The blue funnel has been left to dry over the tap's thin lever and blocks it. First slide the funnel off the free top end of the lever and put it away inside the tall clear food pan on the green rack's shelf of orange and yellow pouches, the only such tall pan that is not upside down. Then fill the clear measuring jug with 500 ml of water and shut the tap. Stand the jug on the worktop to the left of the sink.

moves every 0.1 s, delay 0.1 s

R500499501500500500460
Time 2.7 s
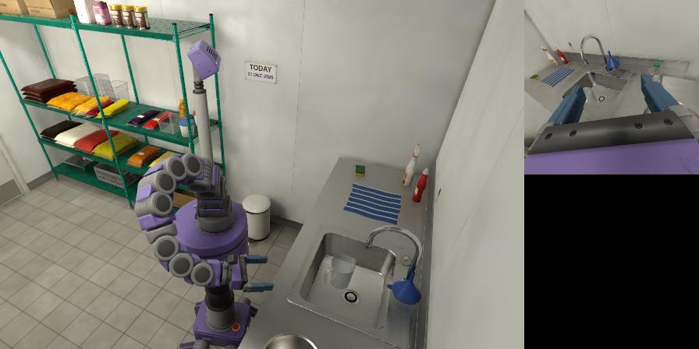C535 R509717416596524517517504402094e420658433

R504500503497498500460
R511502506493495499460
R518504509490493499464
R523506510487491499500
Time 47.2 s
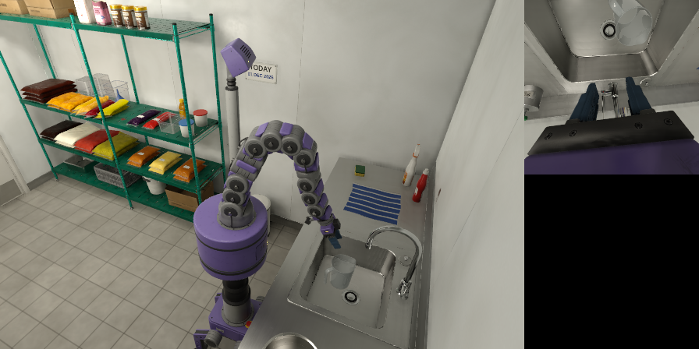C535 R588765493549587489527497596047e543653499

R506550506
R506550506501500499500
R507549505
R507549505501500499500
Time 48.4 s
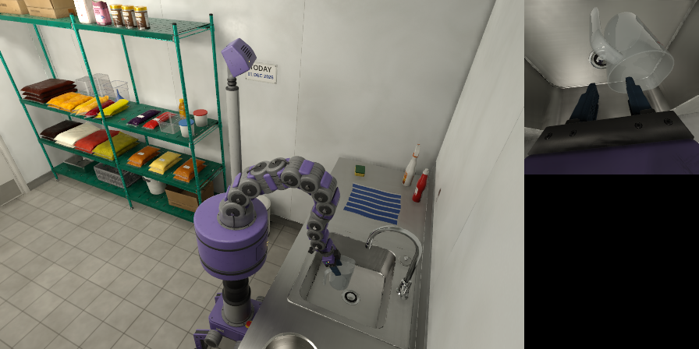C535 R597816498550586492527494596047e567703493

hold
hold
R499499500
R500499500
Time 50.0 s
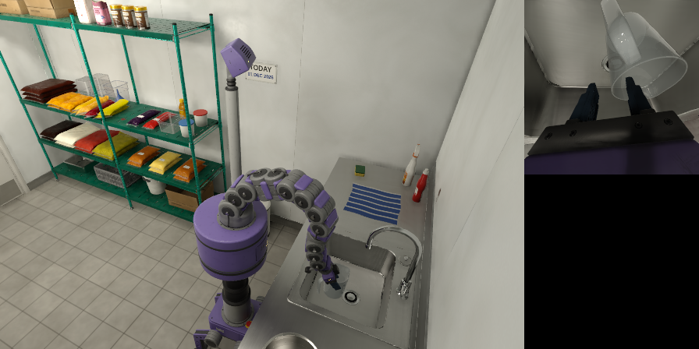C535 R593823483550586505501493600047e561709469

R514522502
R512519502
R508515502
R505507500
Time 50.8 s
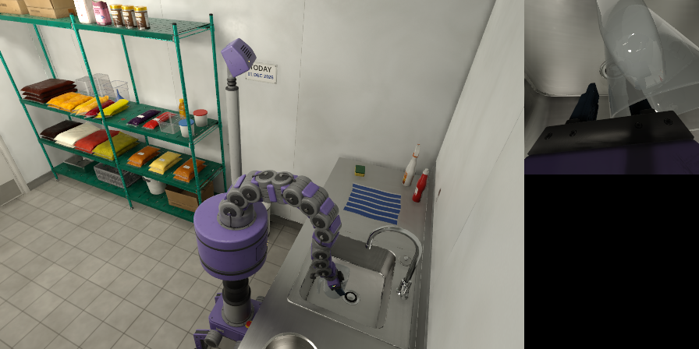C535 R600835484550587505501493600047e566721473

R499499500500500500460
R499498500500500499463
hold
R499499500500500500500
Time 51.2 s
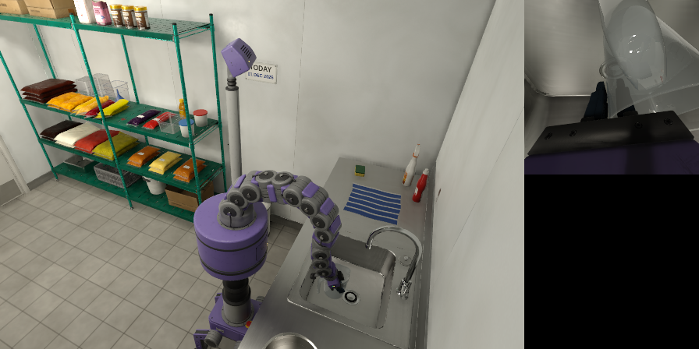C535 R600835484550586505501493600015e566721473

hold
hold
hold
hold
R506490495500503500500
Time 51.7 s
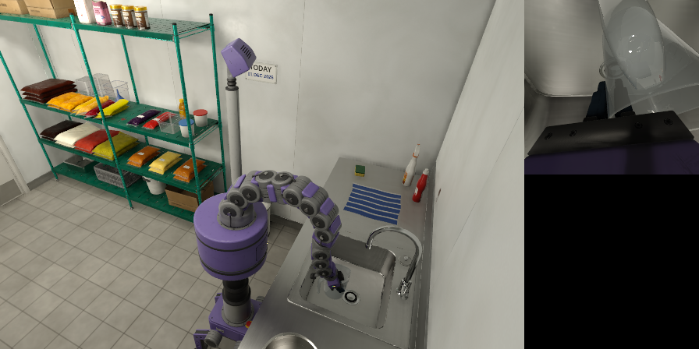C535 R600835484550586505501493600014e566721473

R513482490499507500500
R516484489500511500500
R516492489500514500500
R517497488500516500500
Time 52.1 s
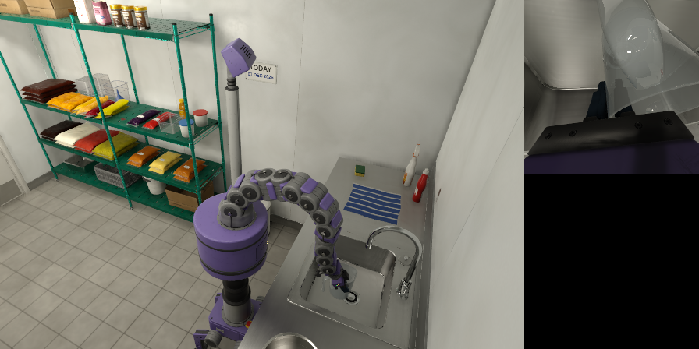C535 R605830480550587499514493599014e568716474

R517497488500516499500
R516497488500514499500
R514498488500513500500
R511502491500511500500
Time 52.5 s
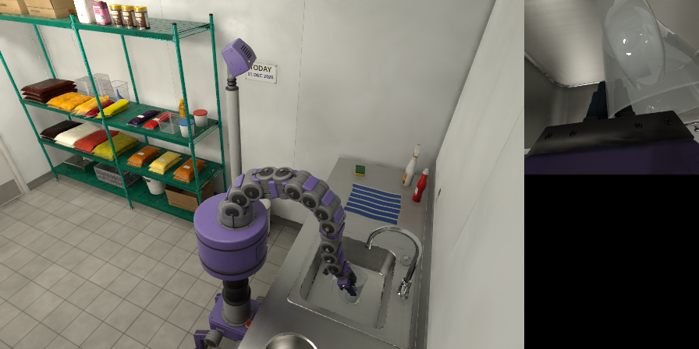C535 R613830475549586488535493593014e571716480

R510506494500507500500
R508508495500504500500
R505509496500502500500
hold
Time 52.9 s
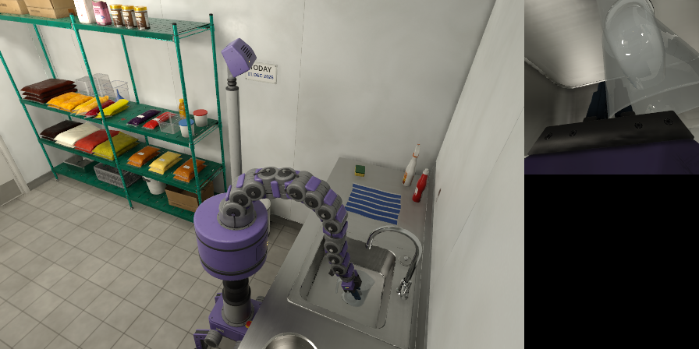C535 R617833472547587483544493590014e575719484

R499499499
hold
hold
R499499499500500499526
hold
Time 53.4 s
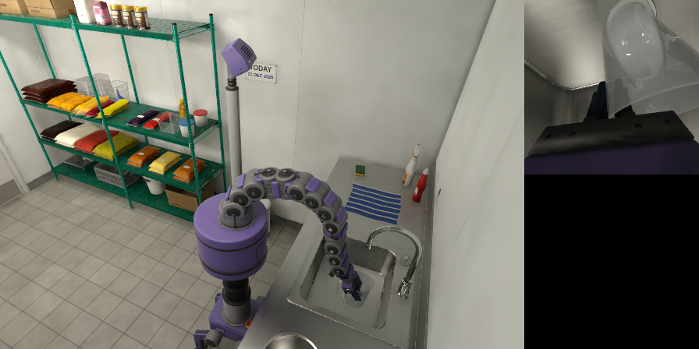C535 R618834472547587483544493589014e575721484

hold
hold
R499498500
hold
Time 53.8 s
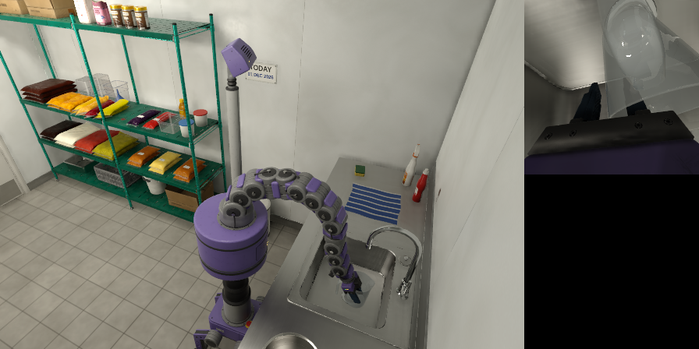C535 R618835472548586483544493589040e575721484

hold
hold
R496484501
R492469502
R490457501499499501500
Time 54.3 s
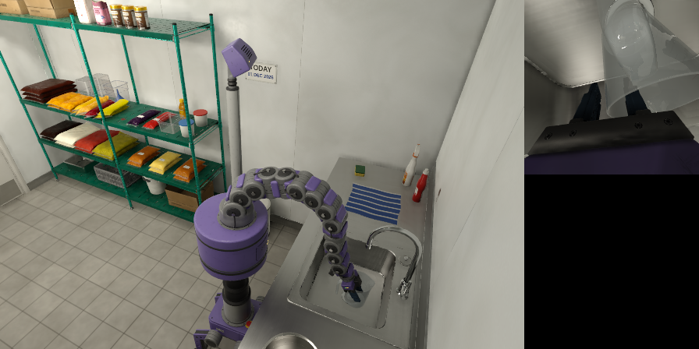C535 R618832472548586483544493589040e575719484

R492451497498496503500
R497450486495490506500
R504452476492484508500
R508454470490481510500
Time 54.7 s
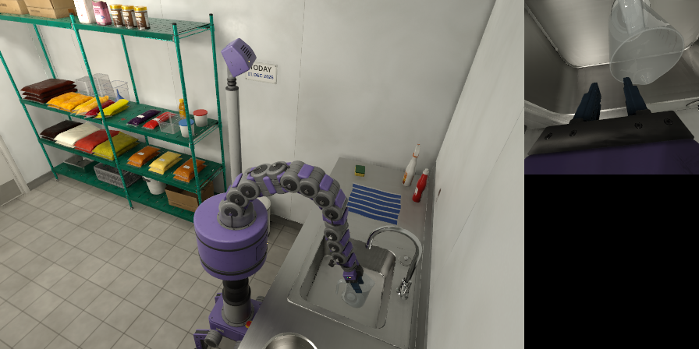C535 R615810469544588483535501594040e572699481

R510455469489480510500
R510459472489479510500
R512462475489479509500
R514466479489478507500
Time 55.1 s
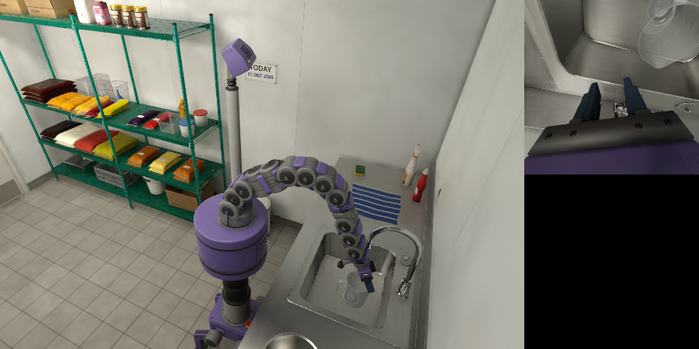C535 R620792457537591481504519598040e572683482

R515472484490478506500
R519476489490478504500
R520481494491478503500
R521484498491477502500
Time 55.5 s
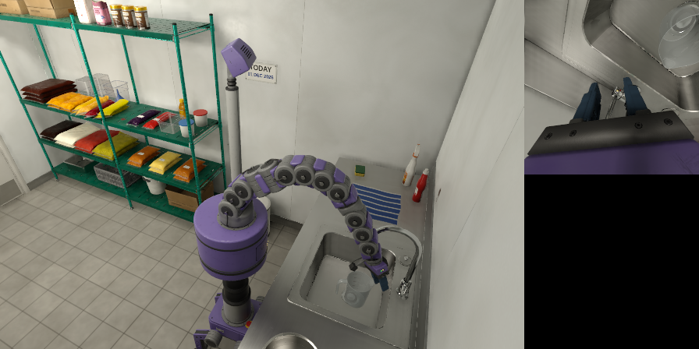C535 R628781451537590479470533589040e572676480

R522486499491477501500
R522488500491477501500
R522488501491477501500
R523486501491476500500
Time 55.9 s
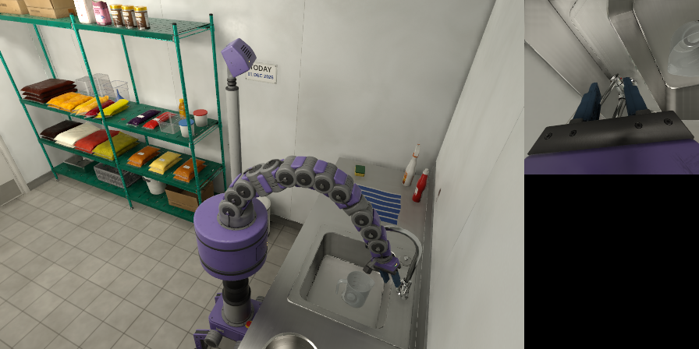C535 R638776450541589480441543568040e573675478

R523486501492476500500
R520488501492478501500
R519488501492480501500
R515490501494483500500
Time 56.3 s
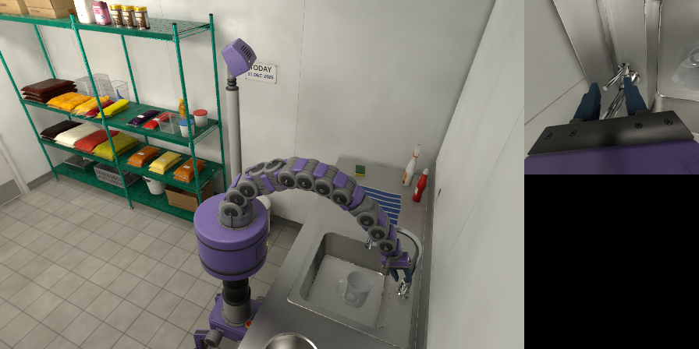C535 R647771451546587484423548542040e575676476

R510493501496488500500
R505496500497494500500
R501498500
hold
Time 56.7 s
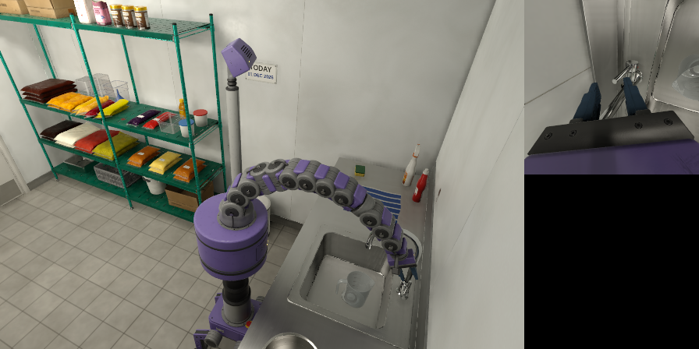C535 R652768451548587486416550523040e577677477

hold
R502508499
R506518500
R508523500
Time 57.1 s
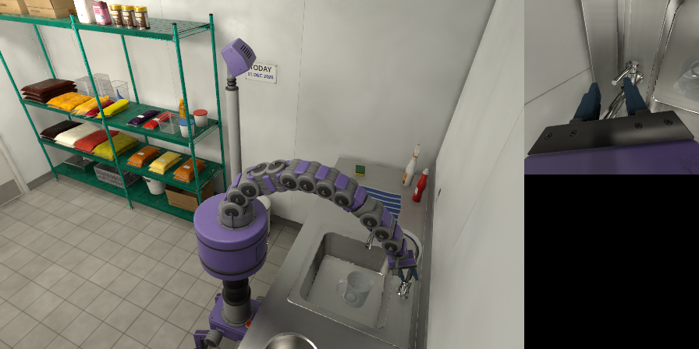C535 R653771451548587486416550523040e578679477

R507521499
R504520499
R503516499
R501508500
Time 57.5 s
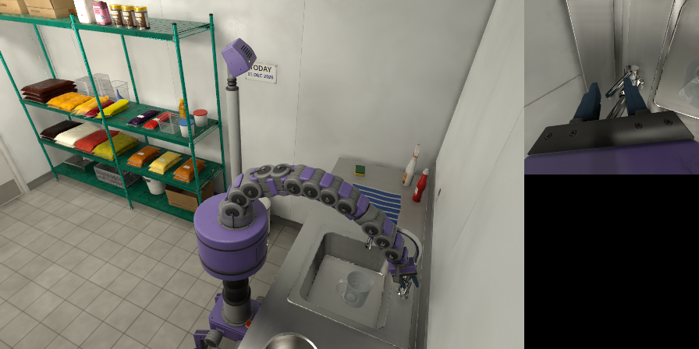C535 R656781451548587486416550523040e582688478

R499502500
hold
hold
R491500502
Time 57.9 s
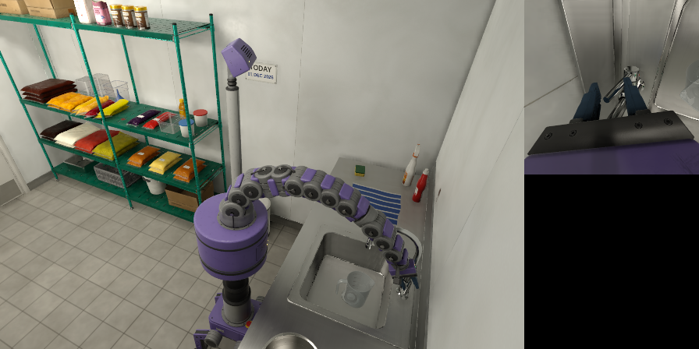C535 R657783451548587486417550523040e582691478

R484502506
R477503509
R474505511
R472510512
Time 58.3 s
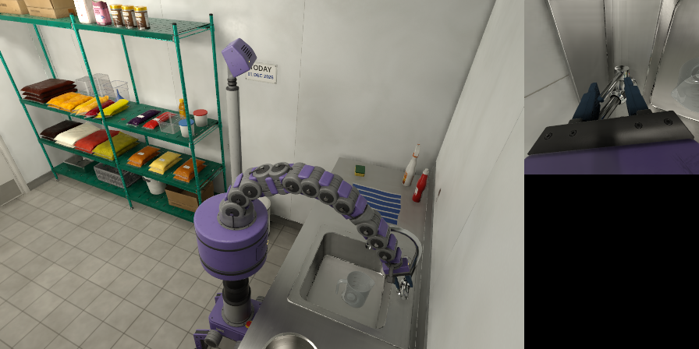C535 R650784454549586486417551523042e580688477

R475512511
R482510507
R488507505
R493504503
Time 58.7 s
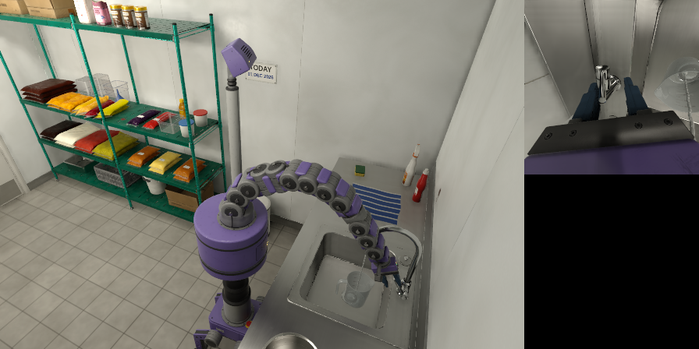C535 R642788458549586486417551523042e576686478

hold
hold
hold
hold
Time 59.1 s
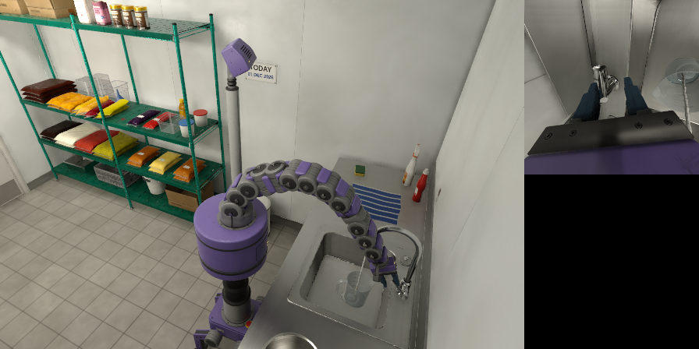C535 R641788458549586486417551523042e576686478

hold
hold
hold
hold
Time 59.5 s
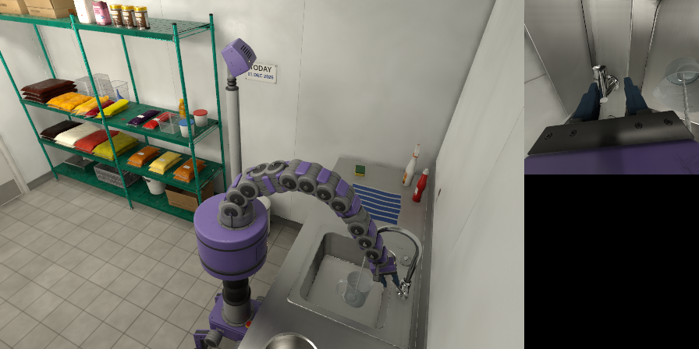C535 R641788458549586486417551523042e576686478

hold
hold
hold
hold
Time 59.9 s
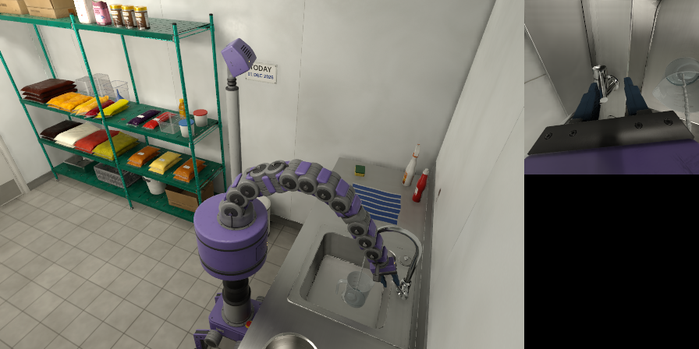C535 R641788458549586486417551523042e576686478

hold
hold
hold
hold
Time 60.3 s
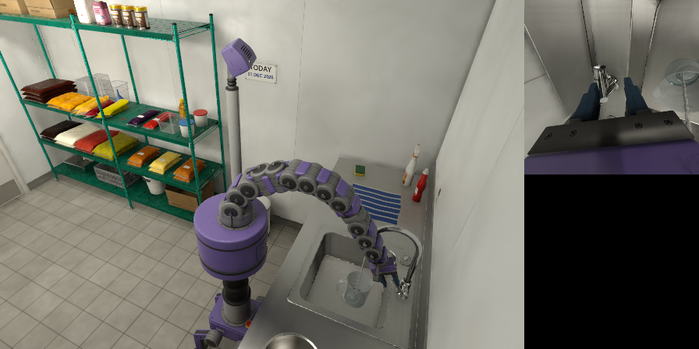C535 R641788458549586486417551523042e576686478

hold
hold
hold
hold
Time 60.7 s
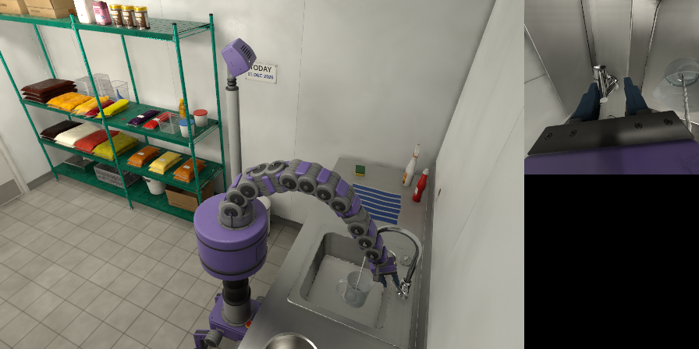C535 R641788458549586486417551523042e576686478

hold
hold
hold
hold
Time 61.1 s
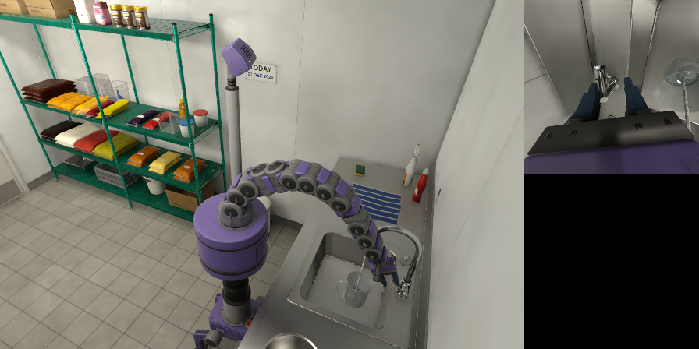C535 R641788458549586486417551523042e576686478

hold
hold
hold
hold
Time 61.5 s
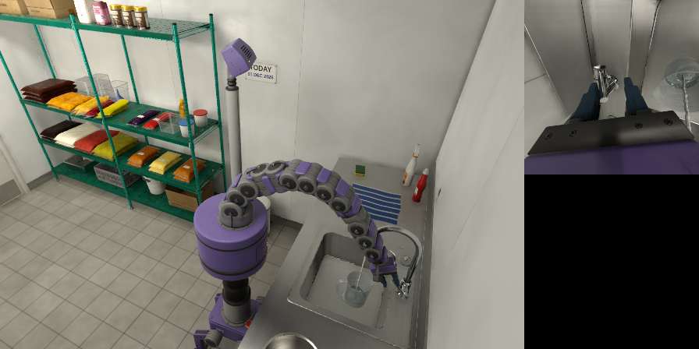C535 R641788458549586486417551523042e576686478

hold
hold
hold
hold
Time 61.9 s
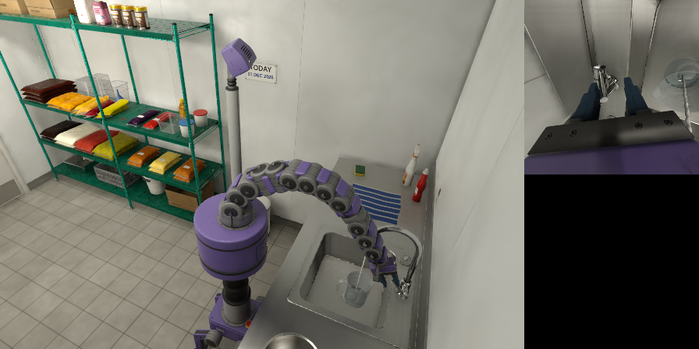C535 R641788458549586486417551523042e576686478

hold
hold
hold
hold
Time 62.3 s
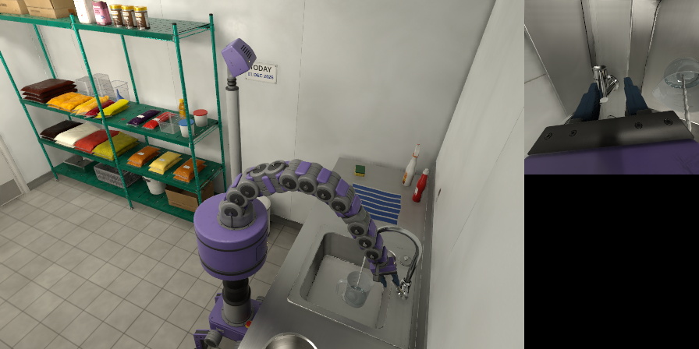C535 R641788458549586486417551523042e576686478

hold
hold
hold
hold
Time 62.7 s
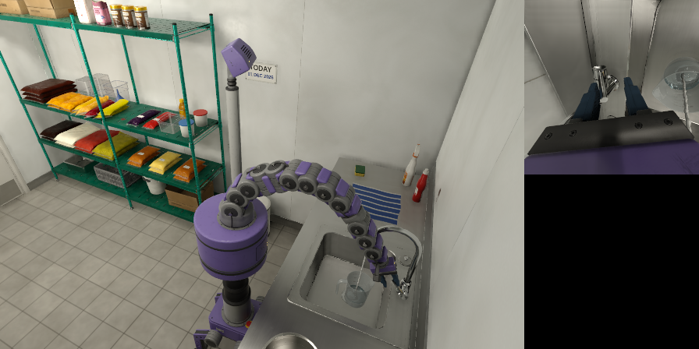C535 R641788458549586486417551523042e576686478

hold
hold
hold
hold
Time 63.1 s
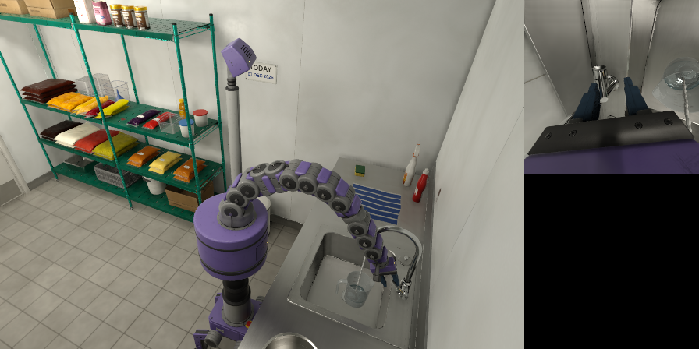C535 R641788458549586486417551523042e576686478

hold
hold
hold
hold
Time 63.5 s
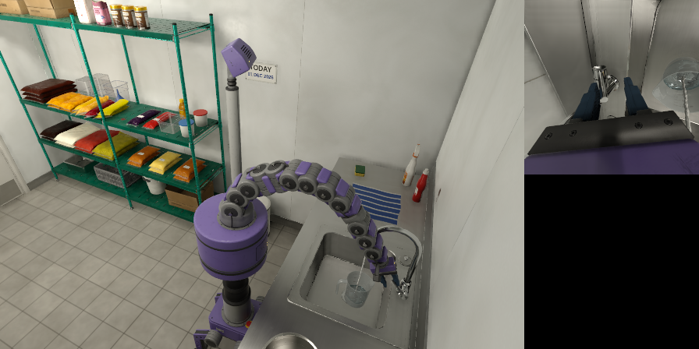C535 R641788458549586486417551523042e576686478

hold
hold
hold
hold
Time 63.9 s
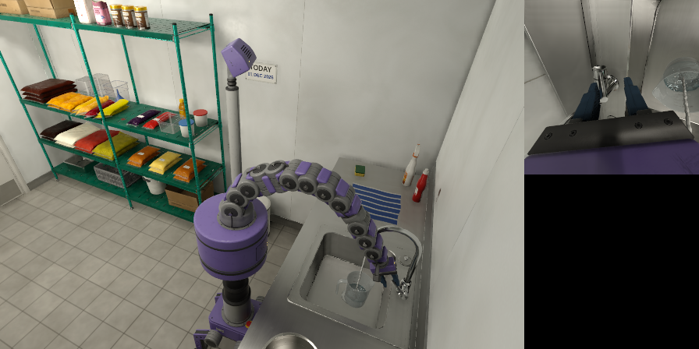C535 R641788458549586486417551523042e576686478

hold
hold
hold
hold
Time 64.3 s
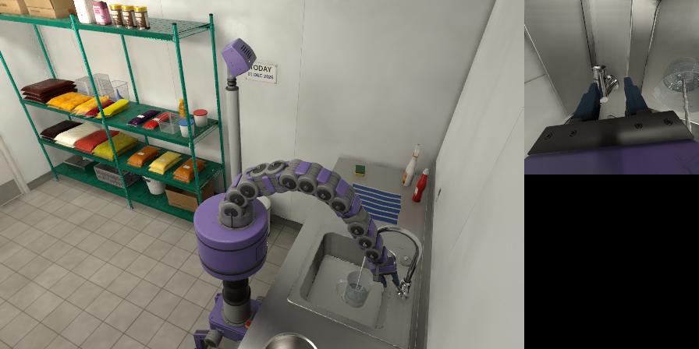C535 R641788458549586486417551523042e576686478

hold
hold
hold
hold
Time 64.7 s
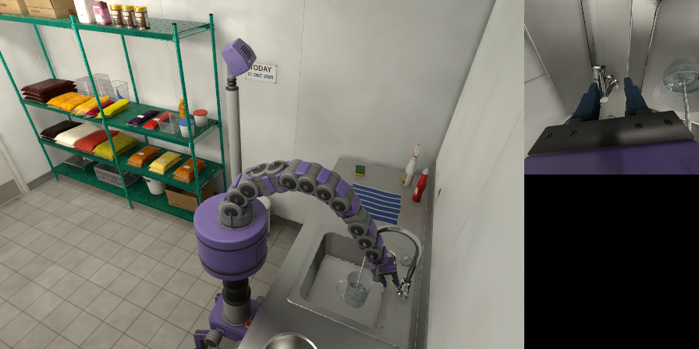C535 R641788458549586486417551523042e576686478

hold
R499500500
R504497498
R511492496
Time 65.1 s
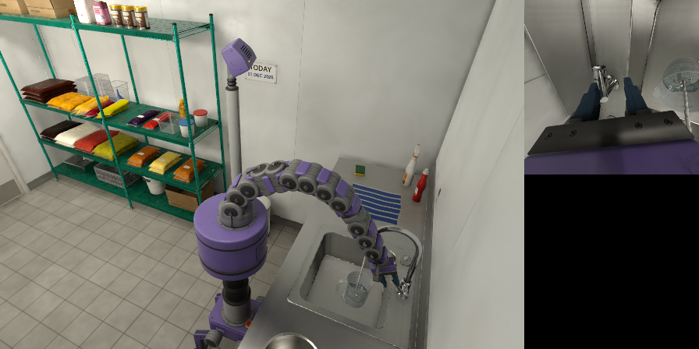C535 R641788458549586486417550523041e576686478

R520485492
R524483489
R526484488
R527487487500500499500
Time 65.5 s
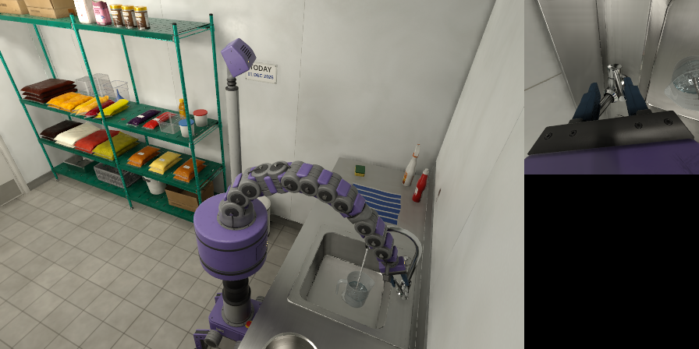C535 R650783454548587486416550523041e578687478

R526490488
R523493490
R516495493
R511496495
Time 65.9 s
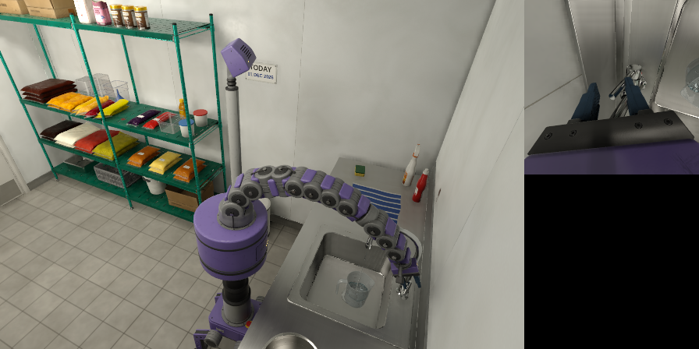C535 R658781450546588487415548523044e583691478

hold
hold
R510496495499500496505
hold
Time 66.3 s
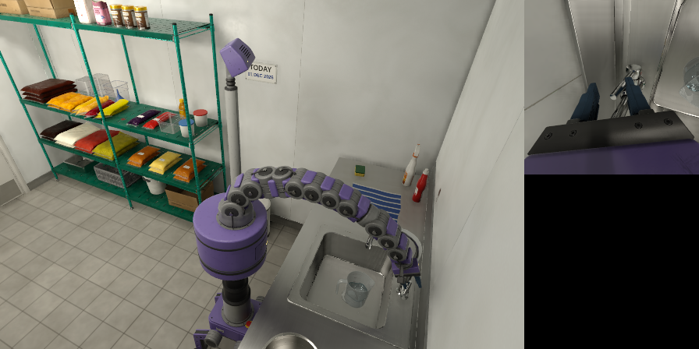C535 R658781450545589488415546524045e584692478

hold
hold
hold
R498490498
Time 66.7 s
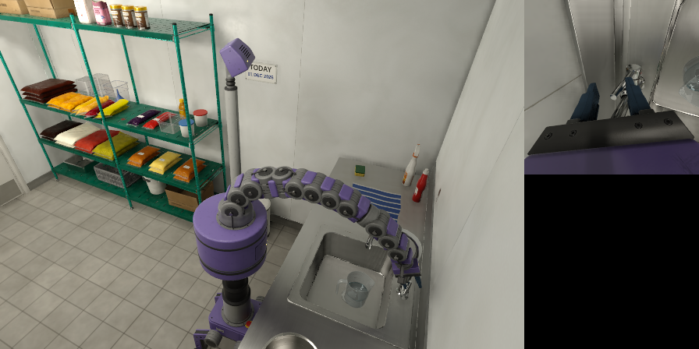C535 R658781450544589488414546524046e585693478

R486483501498501495500
R476474500500504496500
R471472498503508499507
R473485497506515499500
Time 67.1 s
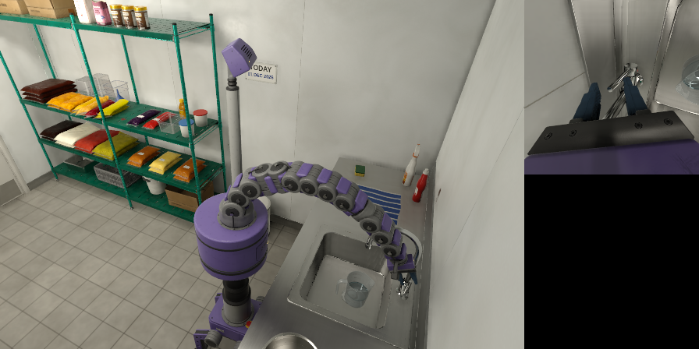C535 R652774450548586486418550527040e579683477

R476501498508520499500
R477510499509521499500
R477510500509522499500
R477508500508522499500
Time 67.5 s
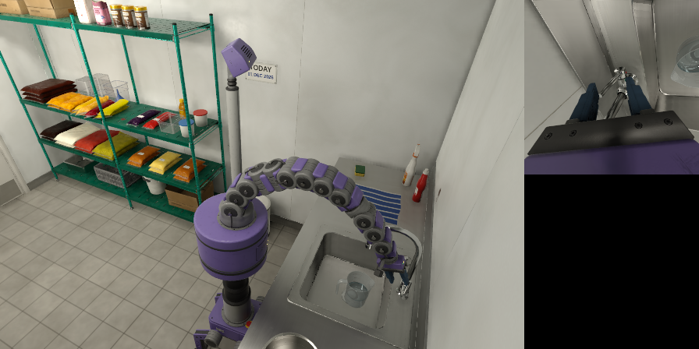C535 R642775450545587483431547555047e574676475

R477509500508522499500
R478508500509522499500
R477510501509522499500
R477512502509522498500
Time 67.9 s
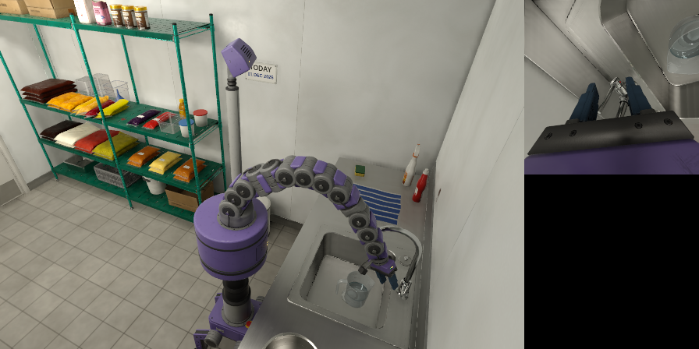C535 R633779450541589480455539580047e572675477

R478513504509521498500
R478518508510521497500
R478523513511521496500
R480527518511519495500
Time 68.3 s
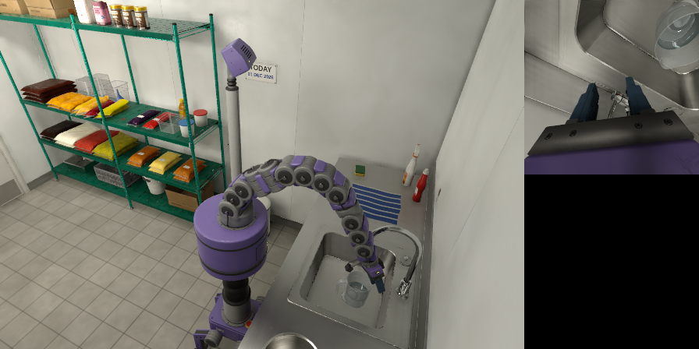C535 R623787453538590480485527595047e571677479

R481531523512519494500
R481536527512518493500
R484536528511516492500
R484535528510515492500
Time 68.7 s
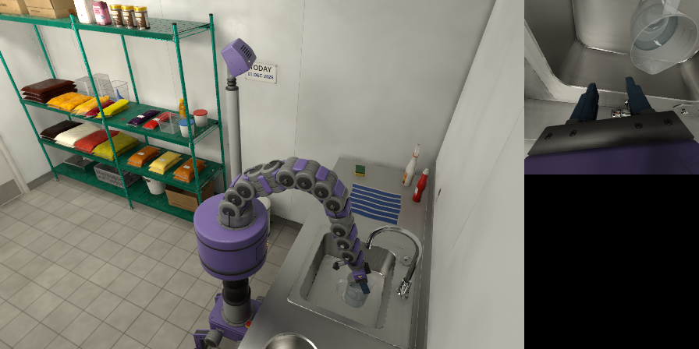C535 R615802463542590485514510598047e570687478

R486532525509514492500
R488526520508511494500e487532491
R491518514506508496500e488525493
R495508508503504497500
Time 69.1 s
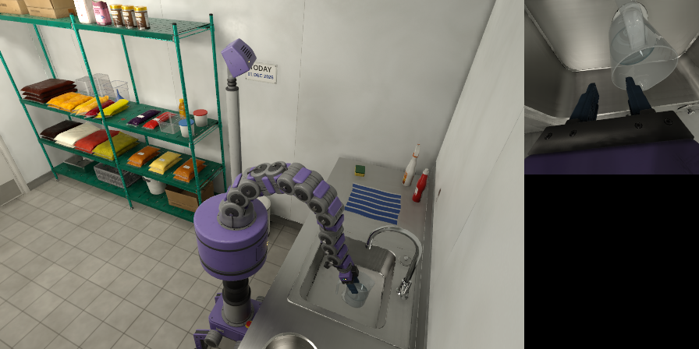C535 R610815472548587488533495594047e566701475

hold
hold
hold
R504507498
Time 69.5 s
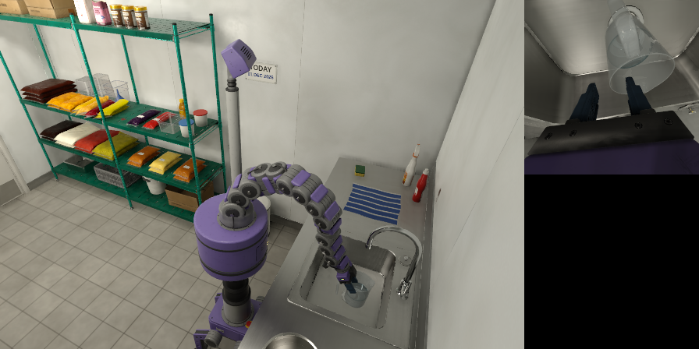C535 R610817474549586488535493593047e564705474

R509516497
R511521496
R511521495
R510521496
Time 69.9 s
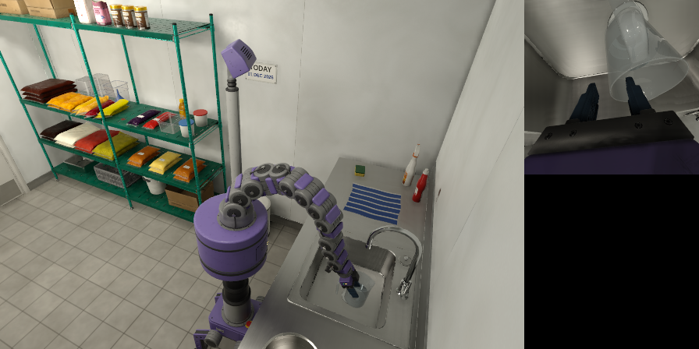C535 R614824472549586488535493593047e566711476

R511521495
R509518497
R508513497
R502508498
